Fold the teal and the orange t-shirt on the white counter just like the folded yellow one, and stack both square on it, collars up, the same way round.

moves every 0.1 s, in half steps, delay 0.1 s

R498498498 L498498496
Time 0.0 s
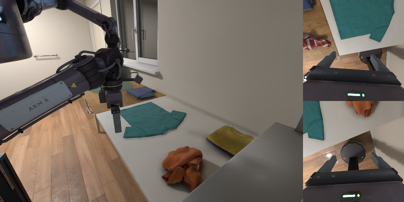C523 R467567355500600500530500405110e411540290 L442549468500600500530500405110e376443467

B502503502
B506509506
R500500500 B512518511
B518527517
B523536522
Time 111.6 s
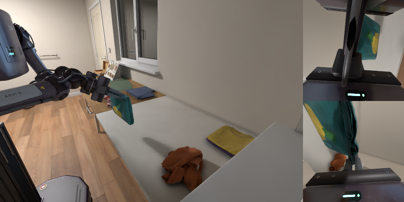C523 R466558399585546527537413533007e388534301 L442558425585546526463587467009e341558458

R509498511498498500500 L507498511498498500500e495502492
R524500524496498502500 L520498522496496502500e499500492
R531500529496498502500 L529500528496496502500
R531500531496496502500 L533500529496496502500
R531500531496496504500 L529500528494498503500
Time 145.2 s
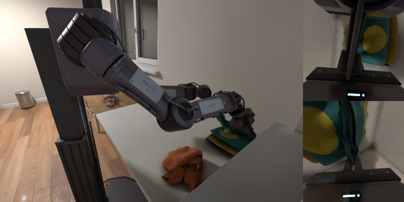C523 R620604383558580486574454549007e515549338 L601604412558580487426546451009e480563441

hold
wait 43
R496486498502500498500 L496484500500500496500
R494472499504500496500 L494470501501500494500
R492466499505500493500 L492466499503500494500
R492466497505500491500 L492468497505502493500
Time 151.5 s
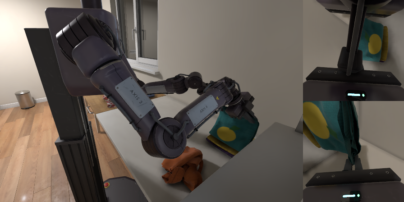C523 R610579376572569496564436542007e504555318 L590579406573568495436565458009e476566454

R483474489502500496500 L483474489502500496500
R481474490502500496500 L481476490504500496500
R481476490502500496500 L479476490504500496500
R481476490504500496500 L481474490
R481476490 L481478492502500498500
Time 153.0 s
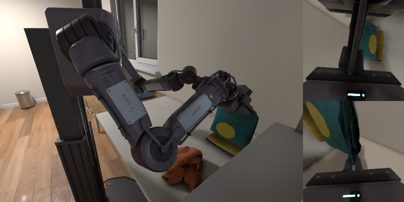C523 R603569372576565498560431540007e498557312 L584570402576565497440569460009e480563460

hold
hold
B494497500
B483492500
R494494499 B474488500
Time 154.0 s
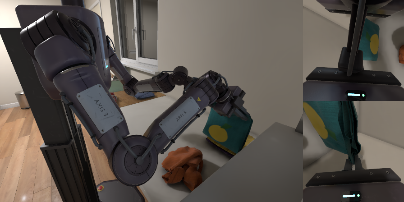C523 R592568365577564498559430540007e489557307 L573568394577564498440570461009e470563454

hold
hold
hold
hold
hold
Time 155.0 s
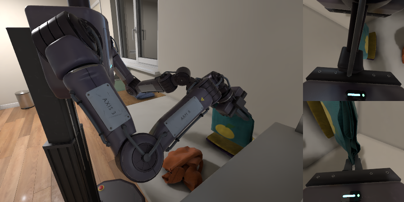C523 R594569366576565498560431540007e490557307 L575570396576565497440569460009e471563454

R485506491504500496500 L485504491504498496500
R483506491504502496500 L483506489504498496500
R486504495502502496500 L485504491
R492502499
hold
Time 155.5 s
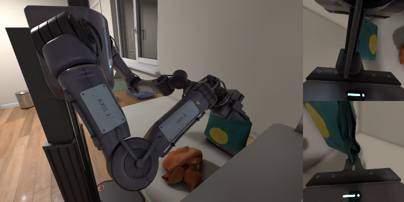C523 R591571364578563499558428538007e487557302 L572571393578563499442572461009e473561458

hold
hold
hold
hold
hold
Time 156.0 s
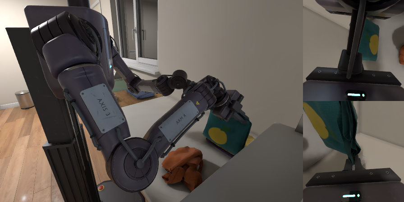C523 R591571364578563499558428538007e487557301 L572571393578563499442572461009e473561458

hold
hold
hold
hold
hold
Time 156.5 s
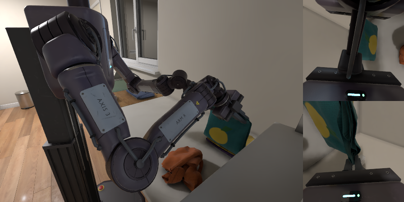C523 R591571364578563499558428538007e487557301 L572571393578563499442572461009e473561458

hold
hold
hold
hold
hold
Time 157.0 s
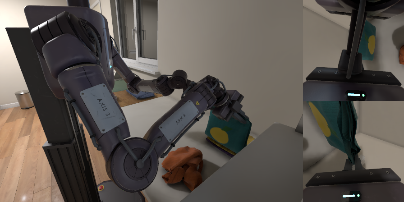C523 R591571364578563499558428538007e487557301 L572571393578563499442572461009e473561458

hold
hold
hold
hold
hold
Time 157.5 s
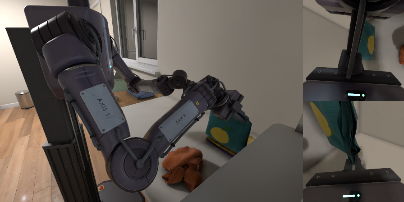C523 R591571364578563499558428538007e487557301 L572571393578563499442572461009e473561458

hold
hold
hold
hold
hold
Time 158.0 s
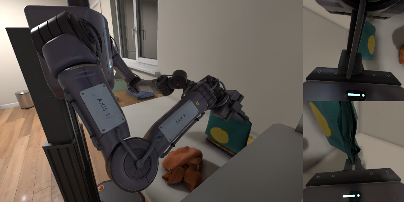C523 R591571364578563499558428538007e487557301 L572571393578563499442572461009e473561458

hold
hold
hold
hold
hold
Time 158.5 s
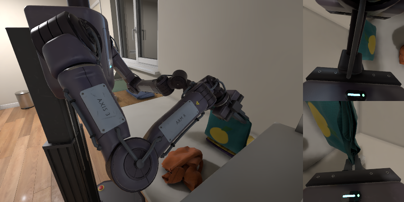C523 R591571364578563499558428538007e487557301 L572571393578563499442572461009e473561458

hold
hold
hold
R498508500 L498510502502500498500
R498520500 L496520502
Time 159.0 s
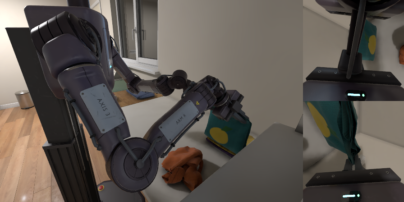C523 R591571364578563499558428538007e487557301 L572571393578563499442572461009e473561458

R500522500 L496522502
R500518500 L498520502
R502516504498498500500 L502516504498502500500
R507514509498498502500 L507512507498502502500
R513510513498500502500 L513512513498500504500
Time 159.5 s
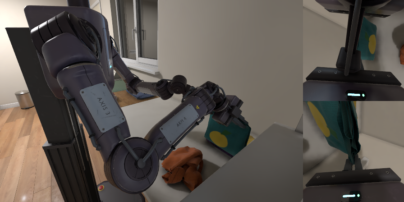C523 R592577364578563499558429539007e487555300 L572577393578562499442572462009e471563458

R517508515498500502500 L518510517
R518510517498500502500 L517510515498500502500
R515510515498500502500 L515510513496500502500
R513508513498500502500 L513508513
R513508513498500502500 L513508515498500502500
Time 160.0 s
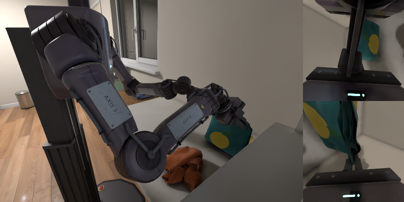C523 R597580367576565498560431540007e491555305 L577580397576565498440569460009e468565454

R515508513498500502500 L515508513498500502500
R515508515496500504500 L515510513498500502500
R515508513 L515510513498500502500
R513510513498500502500 L513508513498500504500
R513508511498500502500 L513508513498500504500
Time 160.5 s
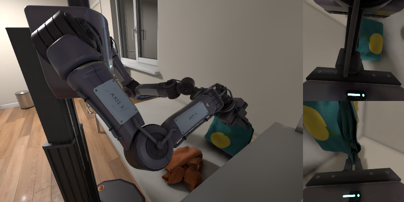C523 R601583371574567496562434542007e496555310 L582584400574567497438567459009e468565451

R513508513498500502500 L513510513496500502500
R513510513498500504500 L513510513496500502500
R513510513496500504500 L513510513498500504500
R513510513496500504500 L515510513498500504500
R513510511496500504500 L515510513496500504500
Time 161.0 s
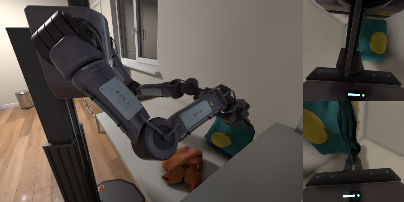C523 R606587374571570495565437543007e499553316 L586587403572569495436564458009e468565448

R513510511496500504500 L513508511496500504500
R513510511 L513510511496500504500
R511510511498500504500 L513510513496500504500
R513510511496500504500 L513510511496500504500
R513512513496500504500 L511512511496500504500
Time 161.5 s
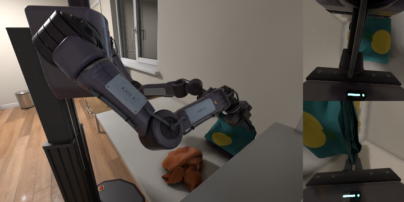C523 R610590376568573493567441545007e503551322 L591590406568573493433559456009e470564444

R511514511496500504500 L511514511496500504500
R509514509497500506500 L511514511496500504500
R511514509497500506500 L509514509496500504500
R511514509495500507500 L509516509497500506500
R509516509495500507500 L511516509495500507500
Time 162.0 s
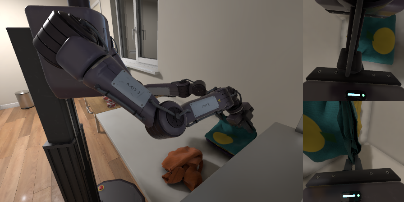C523 R615595379565576490570446546007e507548330 L595595409565575490430555454009e473563442

R509516509496500504500 L511516511495500507500
R509516509496500504500 L509516509496500504500
R507516507496500504500 L509514507496500504500
R507514507496500504500 L507516509496498504500
R507516507496500504500 L507516509496500504500
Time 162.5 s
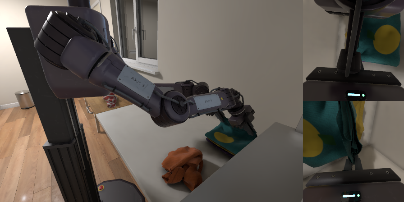C523 R618600382561578487573451548007e510544338 L599600411561578487427549452009e476560440

R507514505496500504500 L507516507498500504500
R502508504 L505510506
hold
R494496499 L496496500
hold
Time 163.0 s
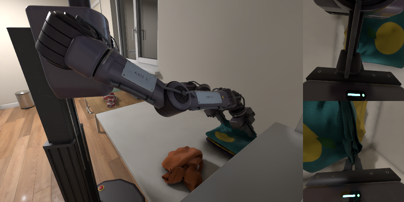C523 R620603383558580486574455549007e512540344 L601603412559580486426546451009e479558439

hold
hold
hold
R496496498
hold
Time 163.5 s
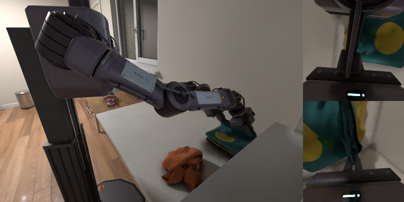C523 R620603383558580486574455549007e512540344 L601603412559580487426546451009e479558439

hold
hold
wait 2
B503501500
B507503500
B508504500
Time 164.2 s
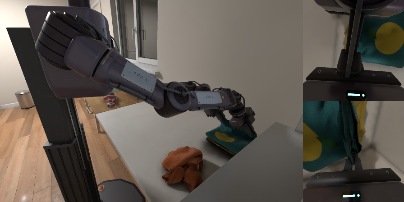C523 R620603383558580486574455549007e513540344 L601603413559580487426546451009e479558439

R498500500
hold
hold
L492494497500500500500
hold
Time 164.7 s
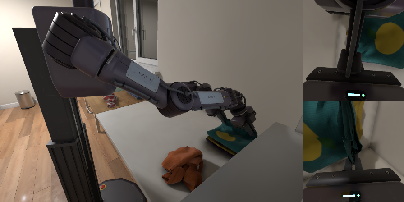C523 R622603384558580486574455549007e514540345 L603603414559580487426546451009e481558441

hold
hold
hold
hold
hold
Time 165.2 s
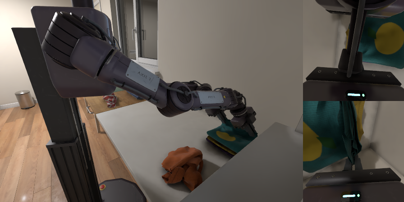C523 R622603384558580486574455549007e514540345 L603603414558580486426546451009e481558440

hold
R498502500502500498500 L498502502502500498500
R498504502504500496500 L500506502502500496500
R496506502503500494500 L500508502504500496500
R498506502503500494500 L500506502503500494500
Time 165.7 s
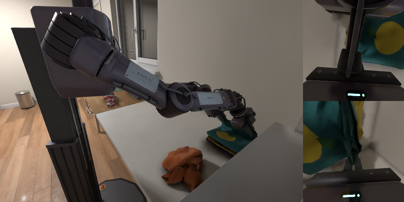C523 R622604385560579487573452548007e514541345 L603604414560579487427548451009e481558441

R498504500 L498504502
hold
hold
hold
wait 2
R500496502504498496533 L502498504504500496531
